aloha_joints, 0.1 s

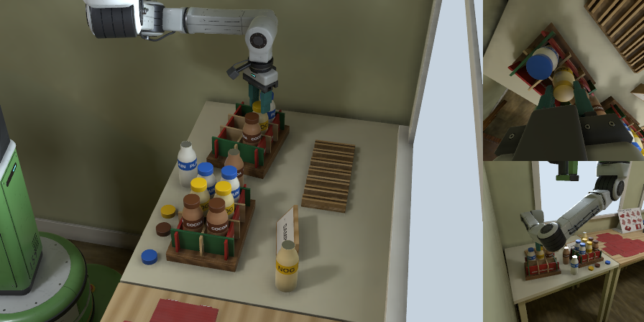R joints -94 61 94 106 -61 -94 -53, 660 224 965, 0 0 -100, 65 -76 0, 39. Torso joints 563. Base. Camera 627 -1355 2029, -1 78 -63, 100 1 0
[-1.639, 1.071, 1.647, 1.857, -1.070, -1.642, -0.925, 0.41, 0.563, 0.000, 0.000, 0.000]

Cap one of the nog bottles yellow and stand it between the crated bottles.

[-1.639, 1.071, 1.647, 1.857, -1.069, -1.641, -0.925, 0.55, 0.563, 0.000, 0.000, 0.000]
